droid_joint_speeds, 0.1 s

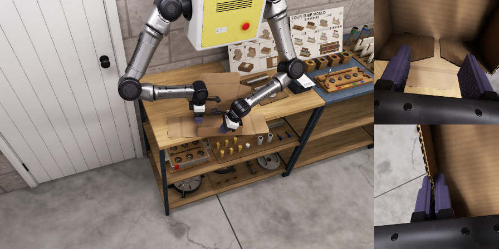R joints -32 19 -94 92 -48 -59 34, -227 42 48, 11 37 -92, 96 -28 0, 3. L joints -19 41 -97 122 -23 -84 -9, -118 140 82, 0 0 -100, -96 29 0, 65. Torso joints 756. Base. Camera -1050 548 1153, 62 -23 -75, -34 -94 1

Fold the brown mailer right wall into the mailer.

[0.04, -0.02, -0.03, -0.05, 0.09, -0.01, -0.17, 1.00, 0.00, 0.00, 0.00, 0.00, 0.00, 0.00, 0.00, 0.28, -0.001, 0.000, 0.000, 0.00]
